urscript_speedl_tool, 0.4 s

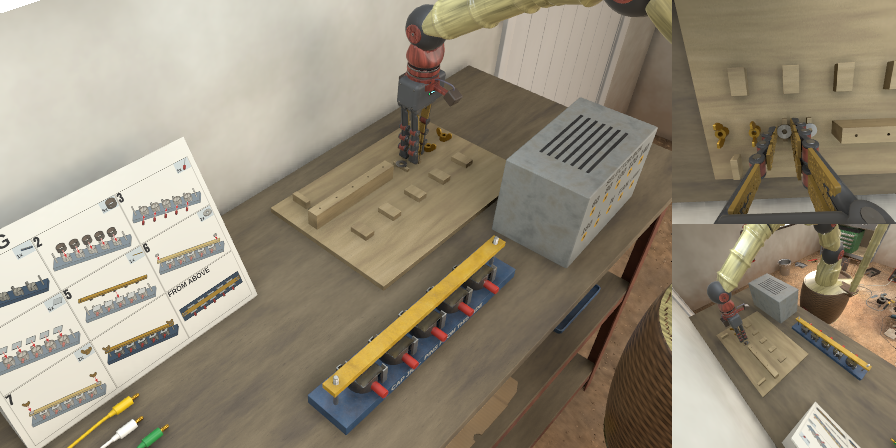R 167 850 1169, -1 100 1, -70 0 -71, 21. Base. Camera 1740, 0 67 74, 100 0 0

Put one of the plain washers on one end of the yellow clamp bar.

speedl(in_tool([-0.001, -0.001, -0.022, -0.01, 0.01, 0.00]), a=5)
rq_move(227)
set_base([0.000, 0.000, 0.000])
